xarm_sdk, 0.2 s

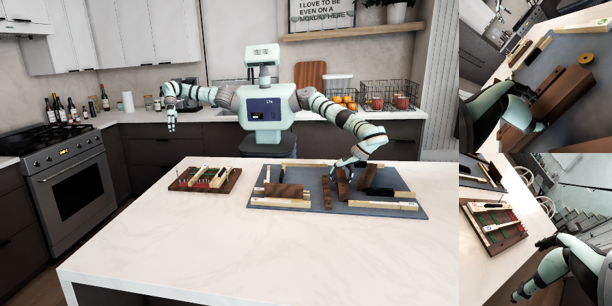R 408 -391 1121, 0 0 -100, 97 25 0, 81, tips 13 -10 103, 20 89 104, 5 90 105. L 577 378 954, 0 0 -100, -2 100 0, 31, tips 13 -18 104, 20 -61 105, 6 -62 105. Base. Camera 1667 286 1450, -90 -29 -33, -28 96 -8
right.set_servo_cartesian([408.1, -391.3, 1121.4, -180.0, 0.1, 104.6])
right.set_gripper_position(850)
right.move_thumb(12.7, -10.3, 103.3)
right.move_index(19.9, 88.9, 104.4)
right.move_middle(5.3, 89.8, 105.2)
left.set_servo_cartesian([577.3, 378.5, 954.2, 179.9, -0.1, -178.8])
left.set_gripper_position(329)
left.move_thumb(12.7, -17.7, 104.4)
left.move_index(19.9, -61.2, 105.4)
left.move_middle(5.7, -61.6, 104.7)
base.move(0.0, 0.0, 0.0)

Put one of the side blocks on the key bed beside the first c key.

right.set_servo_cartesian([407.9, -391.4, 1121.4, -180.0, 0.0, 104.6])
right.move_thumb(12.4, -10.4, 102.7)
right.move_index(20.0, 89.0, 104.4)
right.move_middle(5.7, 90.0, 105.0)
left.set_servo_cartesian([577.2, 378.7, 959.5, 179.9, -0.1, -178.8])
left.set_gripper_position(171)
left.move_thumb(13.8, -32.7, 101.2)
left.move_index(18.9, -52.5, 103.6)
left.move_middle(5.4, -55.0, 102.8)
base.move(0.0, 0.1, 0.0)
